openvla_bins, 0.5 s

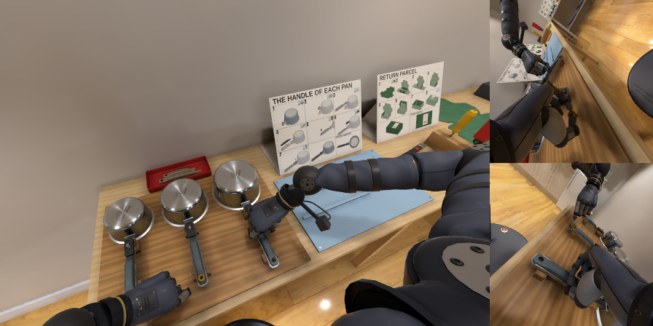R 49 212 595, -8 70 71, -92 22 -32, 0, tips 17 38 107, 19 51 107, 7 43 74, -10 40 66, -22 39 59. L -177 327 494, -6 44 89, -92 31 -22, 5, tips 17 -32 107, 18 -59 108, 7 -45 63, -10 -43 56, -22 -42 51. Base. Head -23 46. Camera 1403, 0 -70 -72

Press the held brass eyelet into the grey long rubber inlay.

128 136 136 128 128 128 0 128 130 128 128 128 128 128 128 128 128 128 128 128 128 128 128 128 128 128 128 128 0 128 128 128 128 128 128 128 128 128 128 128 128 128 128 128 128 128 128 128 128
